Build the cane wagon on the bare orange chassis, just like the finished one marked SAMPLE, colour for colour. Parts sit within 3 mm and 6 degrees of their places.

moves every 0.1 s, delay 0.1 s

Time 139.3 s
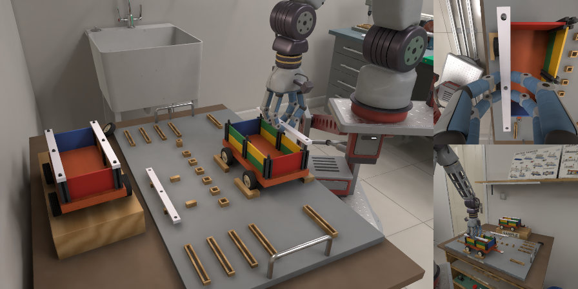C529 R542602457500600500410500456010t518487645i518513645m482513645r482487645e592464486

hold
hold
R500502500
R500504500499500500500
R500505500
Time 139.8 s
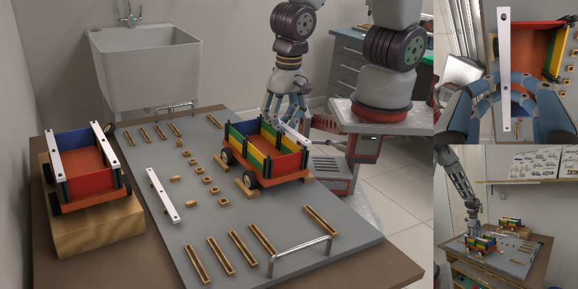C529 R543602457500600500410500457010t518487645i518513645m482513645r482487645e592464486

R500504501
R500504500
R500504500
hold
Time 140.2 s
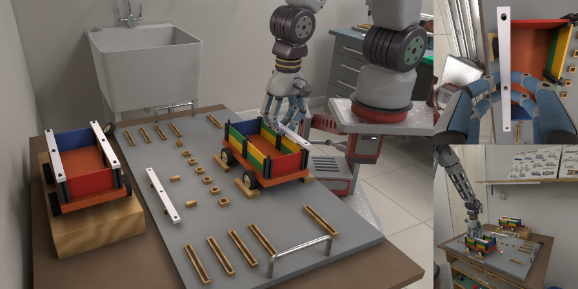C529 R543604457500600499410500457010t518487645i518513645m482513645r482487645e590465486

hold
hold
R500502500
R500504500
R500505500
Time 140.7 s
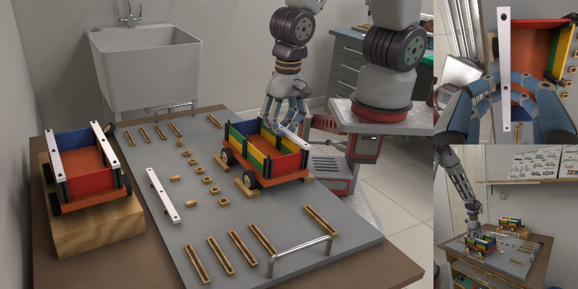C529 R543605457500600499410500457010t518487645i518513645m482513645r482487645e590465485

R500503500
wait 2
R500501500t500516492i500474486m500475487r500525487
R500502500t500506498i500491497m500491497r500509497
Rt500499500i500500501m500500501r500500501
Ri500501500m500501500r500499500
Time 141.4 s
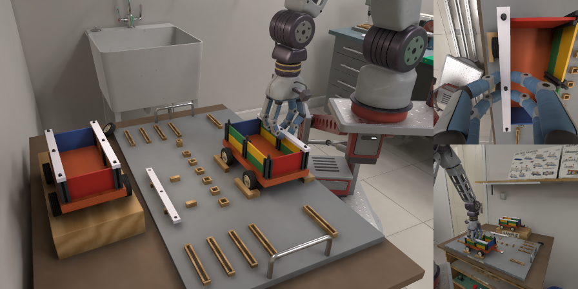C529 R543606457500600499410500457012t518486646i518514646m482514646r482486646e588466484

hold
Rt500500499i500501499m500501499r500500499
Rt500497500i500502500m500502500r500498500
Rt500496500i500504500m500504500r500497500
R499495500r500497500
